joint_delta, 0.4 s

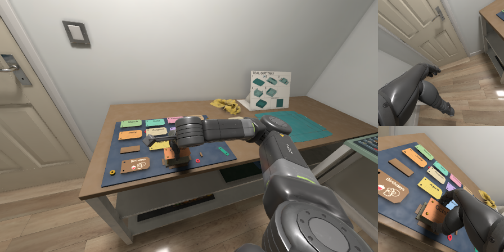R joints 87 62 -72 137 52 -101 87, 433 -251 67, 0 -4 -100, 94 -35 1, 53, tips 15 13 124, 24 81 125, 6 81 126, -10 43 56, -22 42 51. L joints 134 85 -79 105 92 -98 20, 404 450 289, 0 0 -100, -100 0 0, 96, tips 15 12 123, 21 -106 124, 4 -106 125, -13 -107 122, -28 -104 102. Torso joints 178. Base. Head -38 30. Camera 150 -55 471, 59 -53 -61, -60 -79 10

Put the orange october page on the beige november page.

R496499497499494501502485t501518497i499490499m500491498r500499500l501499501
